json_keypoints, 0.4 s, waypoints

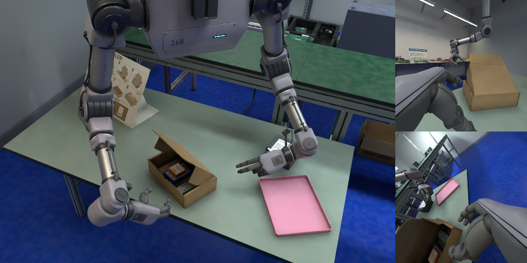R 165 -167 173, -77 52 -37, 64 63 -44, 56, tips 15 11 125, 24 82 126, 5 82 126, -11 40 66, -27 38 59. L 96 203 141, -52 -52 -68, -43 85 -31, 96, tips 15 12 123, 26 -106 124, 5 -106 125, -11 -40 66, -27 -38 59. Base. Camera 918 -307 1112, -71 26 -65, 33 94 1
{"right": {"points": [257.4, -229.9, 217.9, 141.1, -191.0, 189.8, 189.7, -143.2, 156.7], "thumb": [15.0, 11.4, 124.6], "index": [23.7, 81.9, 125.6], "middle": [5.0, 82.5, 125.6], "ring": [-11.3, 40.4, 66.1], "little": [-27.0, 37.5, 59.2]}, "left": {"points": [158.3, 264.9, 222.3, 70.8, 252.1, 122.6, 120.9, 153.9, 158.6], "thumb": [14.9, 12.0, 123.1], "index": [25.9, -105.5, 124.4], "middle": [5.0, -106.1, 125.2], "ring": [-11.3, -40.3, 66.0], "little": [-27.1, -37.7, 59.1]}, "base": [0.0, 0.0, 0.000]}

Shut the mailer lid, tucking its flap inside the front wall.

{"right": {"points": [191.0, -244.8, 213.2, 84.1, -178.4, 213.1, 127.6, -151.9, 156.6], "thumb": [14.7, 10.8, 124.8], "index": [23.5, 81.2, 125.4], "middle": [5.0, 82.6, 125.7], "ring": [-11.5, 40.3, 66.2], "little": [-27.4, 37.9, 59.5]}, "left": {"points": [41.6, 245.2, 228.6, -21.1, 228.7, 112.1, 17.2, 131.7, 163.0], "thumb": [15.0, 12.0, 123.3], "index": [25.9, -105.5, 124.5], "middle": [5.0, -106.3, 125.1], "ring": [-11.6, -39.8, 65.4], "little": [-27.1, -37.7, 59.2]}, "base": [0.1, -0.1, 0.000]}
